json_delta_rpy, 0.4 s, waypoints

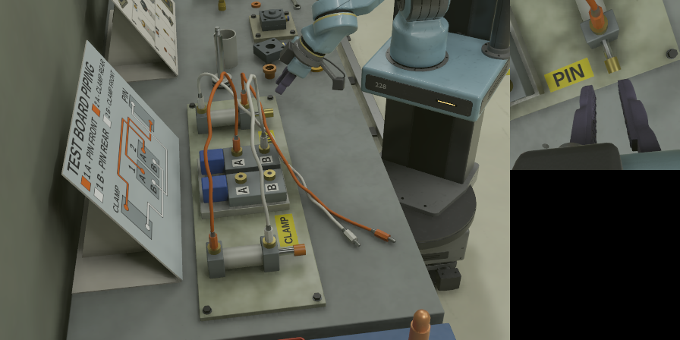R 600 -108 115, 26 -50 -83, -88 -47 0, 22. Base. Camera 1678 540 909, -64 -44 -63, -53 85 -5

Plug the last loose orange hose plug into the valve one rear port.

{"arm": {"position": {"x": 19.9, "y": 88.7, "z": 11.2}, "rotation": {"roll": 23.0, "pitch": 11.6, "yaw": -9.9}}, "base": {"forward": -0.1, "left": 0.1, "turn_left": 0.0}}
